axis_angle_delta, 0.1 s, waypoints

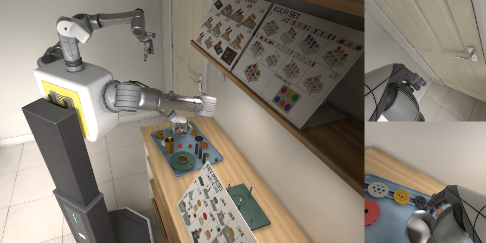R 536 -224 86, 1 0 -100, 55 -83 0, 67, tips 12 9 134, 25 92 135, 7 93 135, -10 44 66. L 662 84 488, 0 0 -100, -94 -35 0, 104, tips 9 10 133, 25 -112 135, 6 -113 135, -11 -113 131. Base. Camera -555 -843 1083, 70 40 -59, 49 -87 1

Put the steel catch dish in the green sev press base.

right position: -4.8 -8.7 3.4; rotation: -0.01 0.03 -1.00 12.8; gripper: 5.2; thumb: 0.1 0.9 0.0; index: -0.1 -0.5 0.0; middle: 0.0 -0.5 -0.1; ring: 0.0 0.1 -0.4
left position: 0.0 -0.1 0.0; rotation: 0.37 0.12 -0.92 1.0
base: 0.0 0.0 0.0
